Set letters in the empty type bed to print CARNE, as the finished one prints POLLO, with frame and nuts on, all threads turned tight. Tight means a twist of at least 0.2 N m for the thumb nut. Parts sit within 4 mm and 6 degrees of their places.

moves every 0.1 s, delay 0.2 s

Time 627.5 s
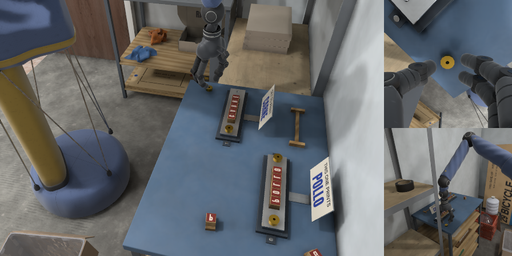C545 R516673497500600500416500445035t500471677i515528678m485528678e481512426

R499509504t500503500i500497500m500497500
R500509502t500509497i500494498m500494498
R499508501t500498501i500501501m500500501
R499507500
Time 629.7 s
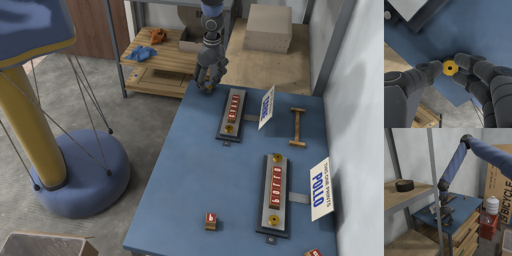C545 R517681499500600500416500446014t500481676i515518677m485518677e485516429

R501468500
R504461498500496500500
R508468495500481501500
R511480492499465501500t500523489i500482493m500481492
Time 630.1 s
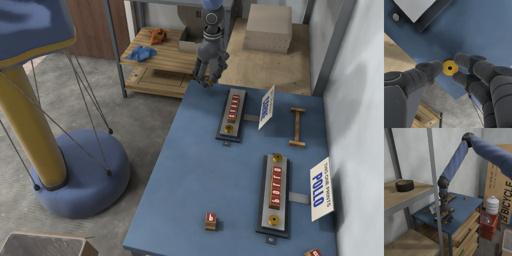C545 R517673498500600500416500446014t500481676i515518677m485518677e481512426

R514489492499458501500t500526488i500479492m500479492
R515492492499457500500t500526487m500479491
R514495491499457500500
R512497491499457500500t500525488i500480492m500480492
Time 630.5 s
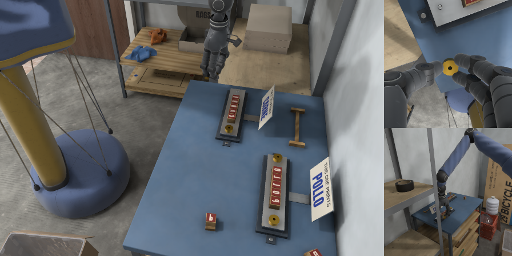C545 R522663495499600500448499414014t500482675i515518677m485518677e477504428

R513498490499456499500
R514498490499457499500t500523489i500481492m500481492
R515498491499457499500
R514499491499457499500
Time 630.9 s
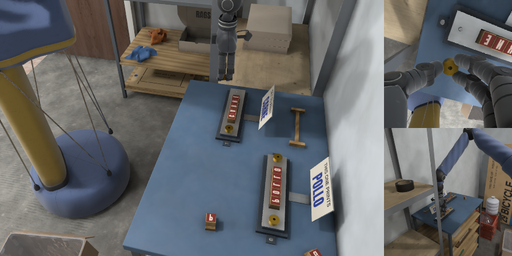C545 R529662491500600498512498401013t500482675i515518677m485518677e477498434

R515501490500460499500
R516505489500465500500
R511511492499479500500
R505514496500493499500
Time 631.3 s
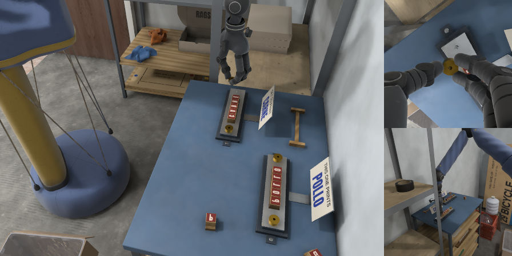C545 R536663487502600497570496428013t500482675i515518677m485518677e478494440

R500511499500499499500
R499505500
hold
R498499501
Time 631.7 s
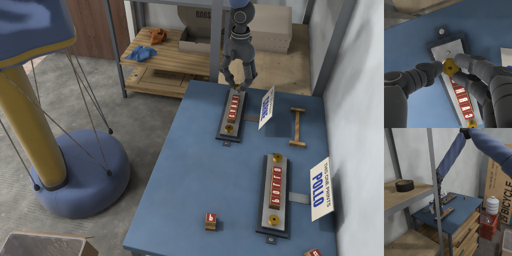C545 R540669484503600497582496443013t500482675i515518677m485518677e481497442

hold
hold
hold
R501500504500494500500
